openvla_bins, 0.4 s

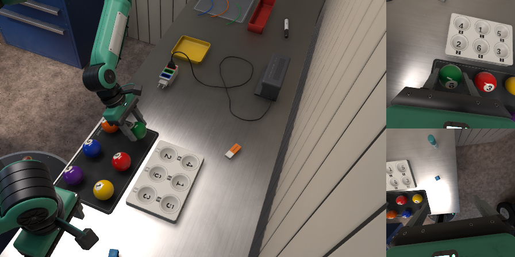R -248 217 647, -7 61 79, -30 75 -60, 110. L -175 4 1071, 41 70 59, -38 72 -58, 56. Camera 927, 6 -61 -79

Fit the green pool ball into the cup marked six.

128 128 128 128 128 128 255 149 136 86 128 128 128 106
